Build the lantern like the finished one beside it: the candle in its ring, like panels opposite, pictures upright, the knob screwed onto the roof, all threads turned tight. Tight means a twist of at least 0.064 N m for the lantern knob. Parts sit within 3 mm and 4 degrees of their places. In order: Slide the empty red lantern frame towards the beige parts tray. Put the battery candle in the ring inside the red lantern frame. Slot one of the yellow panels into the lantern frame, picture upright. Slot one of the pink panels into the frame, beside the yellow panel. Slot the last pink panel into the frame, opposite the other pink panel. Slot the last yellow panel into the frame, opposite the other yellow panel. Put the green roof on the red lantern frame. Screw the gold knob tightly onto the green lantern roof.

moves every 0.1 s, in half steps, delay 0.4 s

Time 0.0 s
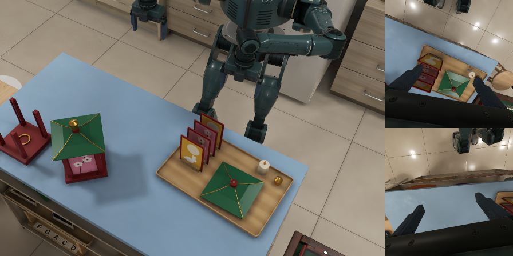C551 R471766577500600499593500463110e457703651 L551764506500600501593501462110e622726524

hold
B501498499
B505494496
B509488493
B514481489
B518475485
B522471482
B524467480
B526464479
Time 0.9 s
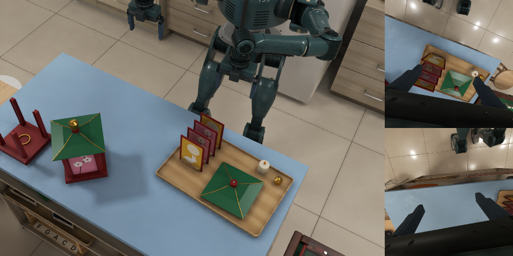C551 R466765578500600499592500462110e455703651 L545764505499600501592501461110e618726522

B527463478
B528463478
B527463478
B525465479
B523468481
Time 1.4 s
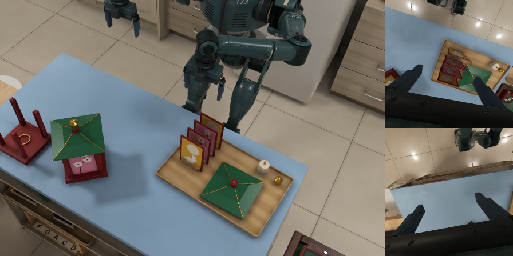C551 R443766581500600499589500455110e438703655 L516764503500600501589501455110e593726516

B520473484
B517478487
B513483490
B508489493
hold
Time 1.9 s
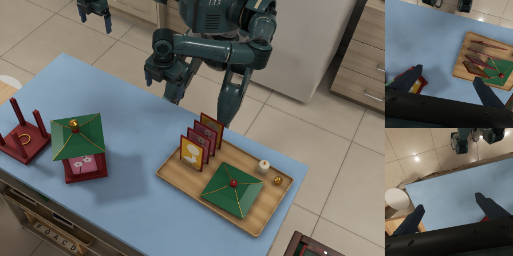C551 R417766586500600499586499449110e417703661 L485764503500600501585500448110e561726510

hold
hold
hold
hold
hold
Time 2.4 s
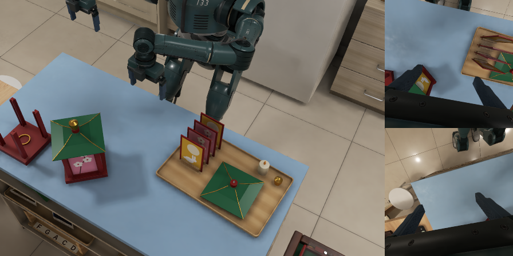C551 R408766588500600499584499446110e409703663 L474764503500600501584500446110e547726508

hold
hold
R496500501
R490500503498504500500
R482498505494506501500
R471498508492510501500e500512524
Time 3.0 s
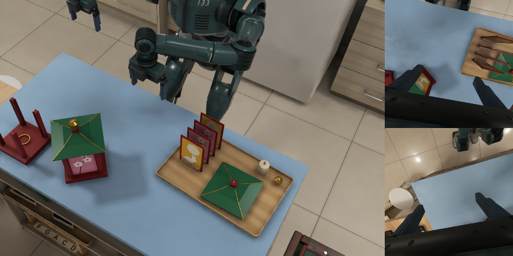C551 R409766588500600499584500446110e409703663 L474764503500600501584501446110e548726508

R461500512490514501500e500516528
R454502515488516502500e499524535
R448504518486518500500e498534541
R440506521484520500500e498540543
R436514521482520501500e496548543
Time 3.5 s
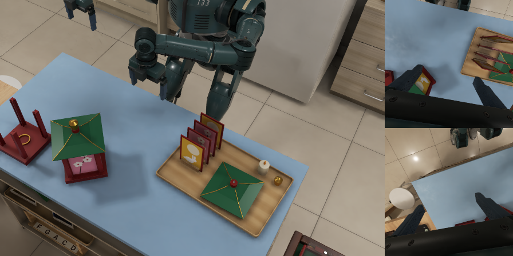C551 R404765590499600495581498442110e409705666 L474764503500600501584501446110e548726508

R436522521482520499500e494556541
R436530519482520499500
R440538515481520497500
R444546506483518496500e487576522
R449554495483516496500e483580509
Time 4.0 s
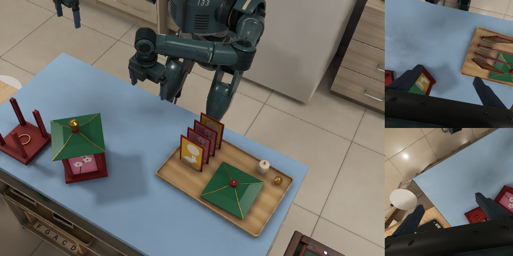C551 R389767594498598481570488430110e408715677 L474764503500600501584501446110e548726508

R457562482485512496500e482582499
R465566469485508496500e478580485
R475568453487504496500e476580471
R485566436490498499500e474574457 Le498498500
R493562422492494501500e472564444
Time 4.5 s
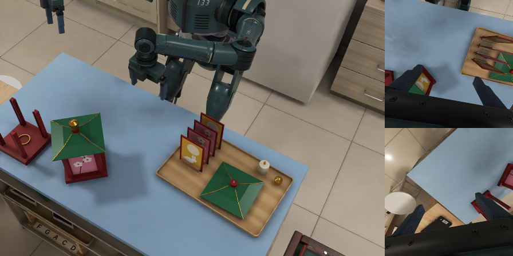C551 R374779595498594465558473423110e405734683 L474764503500600501584501446110e548726508

R501552407493490505500e472552433
R510546402497488508500e473540423
R515532397498486512500e476530419
R517520394498484516500e480518416
R517512392499482520500e481502412
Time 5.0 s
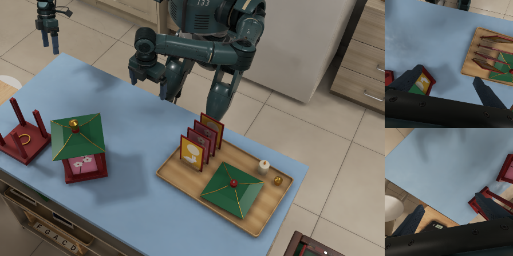C551 R370795579500590456557464426110e399753675 L474764503500600501584501446110e548726508

R516504389497484523500e485492411
R514494391495488523500e490484417
R513488397493490523500e494476420
R510480405493490523500e499474423
R508474414494490525500e502466431
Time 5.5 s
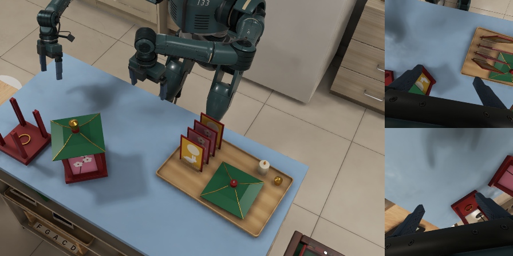C551 R375802552494589455572472436110e393760653 L474764503500600501584501446110e548726508

R505472426496490525500e505468439
R505470437495492523500e506468447
R502472447495494521500e506468457
R502474455497494519500e509470464
R501476465498494516500e506478475
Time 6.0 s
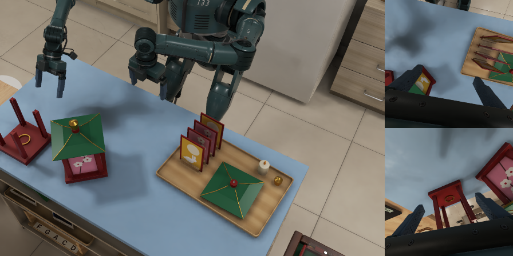C551 R378797526480583449582486445110e392754632 L474764503500600501584501446110e548726508

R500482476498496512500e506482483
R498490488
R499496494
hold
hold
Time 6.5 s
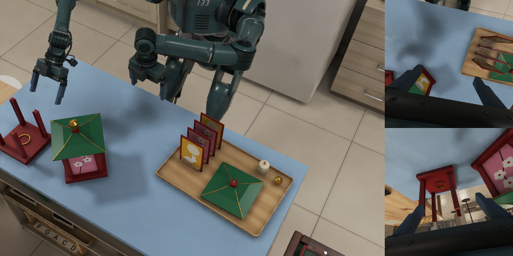C551 R379790514469578445587499450110e394746621 L474764503500600501584501446110e548726508

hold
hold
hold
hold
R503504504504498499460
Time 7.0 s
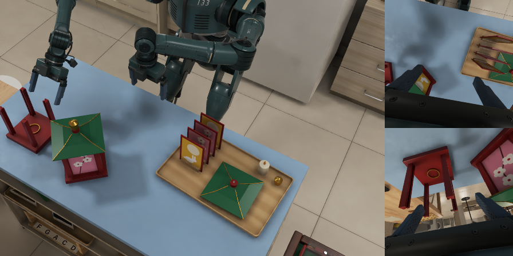C551 R379789513468577444587499450110e395745619 L474764503500600501584501446110e548726508

R505510507508498497460
R510520515513500492460
R513528520521500489460
R516536526526498486460
R518538528528498484468
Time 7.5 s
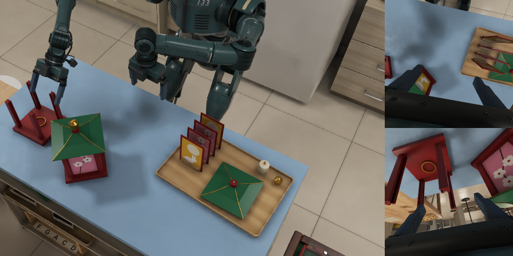C551 R379790514469578445587500451100e395745619 L474764503500600501584501446110e548726508

R516540524526498484500
R511538517520498487500
R503538506513498492500
R498536498
R497530494
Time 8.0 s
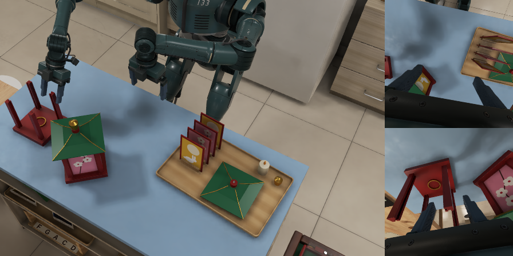C551 R383798520479590462588500452055e396745616 L474764503500600501584501446110e548726508

R497520494
R497510496
hold
hold
hold
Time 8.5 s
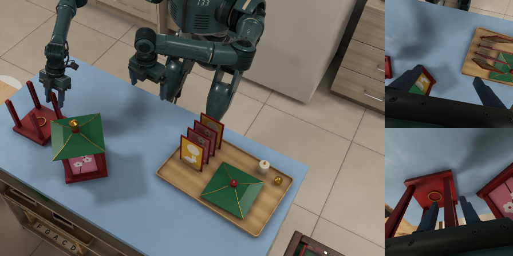C551 R383807520484594469588500453046e397748612 L474764503500600501584501446110e548726508

R500500500500500500460 L500500500500500500460
R500500500500500500460 L500500500500500500460
R500500500500500500460 L500500500500500500460
R500500500500500500465 L500500500500500500460
hold
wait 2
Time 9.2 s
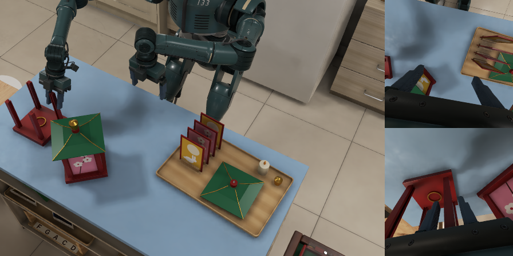C551 R383808520483594469588500453035e397749612 L474764503500600501584501446100e548726508

hold
R503498504 L506502497
R506496511 L517506493500498500500
R518494526 L537512489500494500500
R536492539 L554518484500492500500
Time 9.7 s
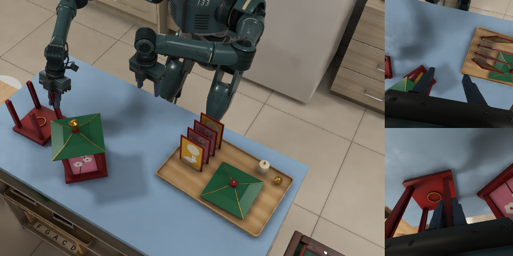C551 R383808520484594469588500452016e397749612 L474764503500600501584501446060e548726508

R551492547498498502500 L571524477500490500500
R560492550498496502500 L585530471500488500500
R564494553498494502500 L596532468500486500500
R565496555 L600534467500486500500
R566494553500496502500 L600534467500486500500
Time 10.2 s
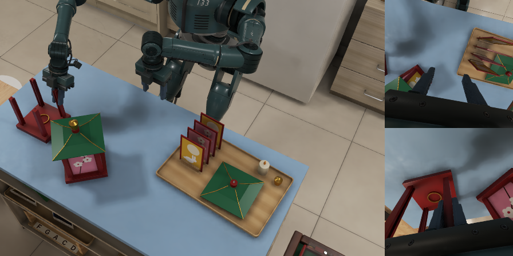C551 R387808525484594470588500452016e396749617 L481766501500600501586501449060e555728506

R569494546500496502500e496488529 L598534467502486498500
R576494537498494502500 L600534467502486498500e587518518
R579496529 L600536467500484500500
R583496516500494502500 L600532467498484500500
R586498506500490502500 L600536467500486500500
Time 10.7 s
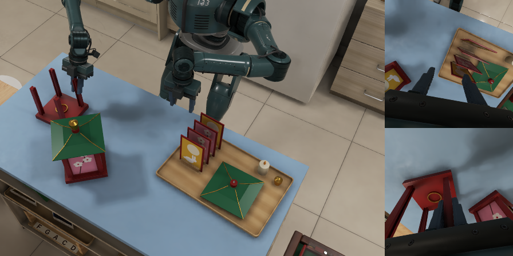C551 R403807539485594469590500456016e392748629 L505775493499600500591501459060e579734505

R584498494498486500500 L598534467500486500500
R583496486498486502500 L598534467500486498500
R582496478498488502500 L600534467500486498500
R583496472498490502500 L600534467500486500500
R581498472498490502500 L600534467500486500500
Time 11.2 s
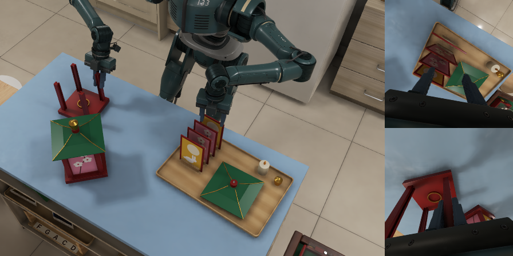C551 R423807546486594469592500460016e393746628 L531784485499600500596501472060e601740512

R581496472499490504500 L598534467500486498500
R579496470498490502500 L596538468500484498500
R581496470498490502500 L592544468500484500500
R581498472498490502500 L577552475500488500500
R581496472496490503500 L550562485
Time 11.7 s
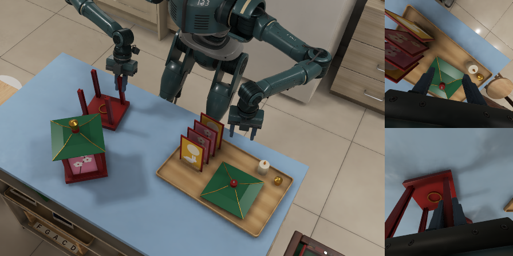C551 R445807541490594467595500470016e397747612 L557793476499600500599501485060e617746522

R581496472496490503500 L525560492
R579496472498490502500 L510544497
R573498473498492502500 L504524499
R561502475498494502500 L500510500
R546504481498496502500
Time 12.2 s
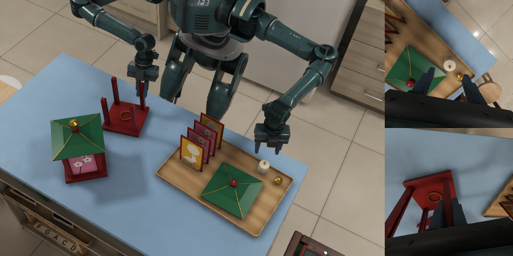C551 R467807534492594466598500479016e408748594 L578806470499600501600501496060e624748529

R531506487
R517506491
hold
L500500500
hold
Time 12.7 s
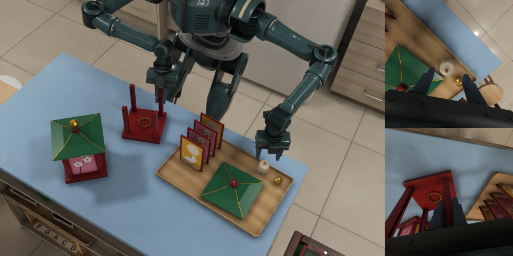C551 R484808528494594466599501485016e420749581 L579812469499600500600501495060e624749529

hold
R500508500500500500530 L497508496500498500500
L495518495
L495536495
L495546495498500502500
R499492508 L498546498
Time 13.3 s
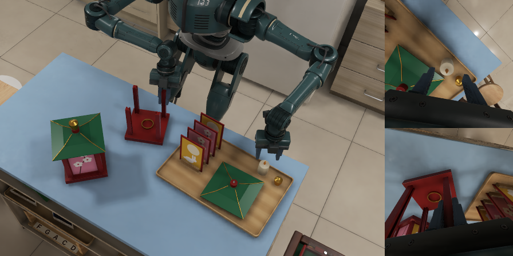C551 R486808527494594465599501485016e422749580 L579812469499600500600501495060e624749529

R500482516 L500536500
R504464530 L500526500
R502452544 L500520500
R482444557 L500512500
R457446567500504500500
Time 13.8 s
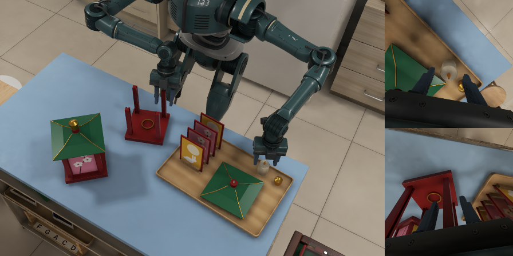C551 R486809527494594465599501485046e422749580 L578821468498600500600502497060e623750528

R427460565500506500500
R408474560502508500500
R397484557502508498500
R395486556500508500500
R395486556500508500500e442494626
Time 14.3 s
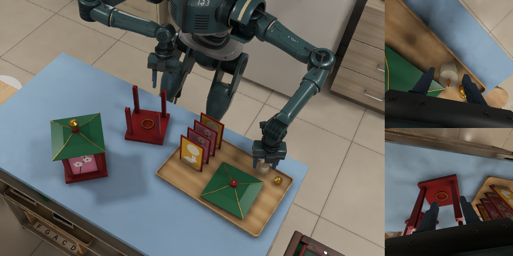C551 R482797539494593465599501484046e415742586 L578826468498600499600502497060e622751527

R397484555502508500500
R397484555502508500500
R397486555500506500500
R397486555500506502500
R399486553500508502500
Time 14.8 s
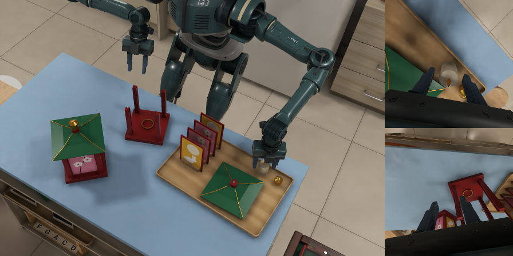C551 R456791554492593465597500478046e397740614 L578825468498600499600502497060e622751527

R412488547502508500500
R427490539502506500500
R449492526500504500500
R468496517
R485498508
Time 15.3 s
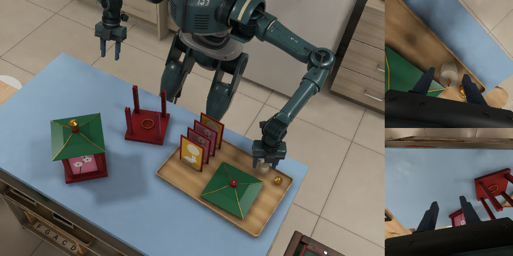C551 R429787568490593466596500472046e392743648 L578825468498600499600502497060e622751527

hold
hold
hold
hold
L500500500500500500460
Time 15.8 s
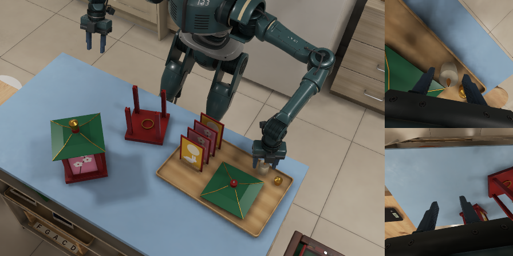C551 R417786574489594466595500469046e394744661 L578825468498600499600502497060e622751527

L500500500500500500460
L500500500500500500460
L500500500500500500460
L500500500500500500461
hold
hold
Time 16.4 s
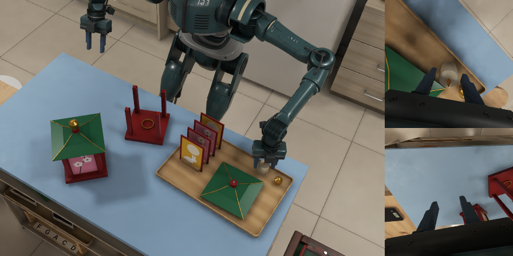C551 R417786574489594466595500469046e394744661 L578825468498600499600502497048e622751527

L500490500
L500476500
L498452500
L498430500
L492410503
L485400506
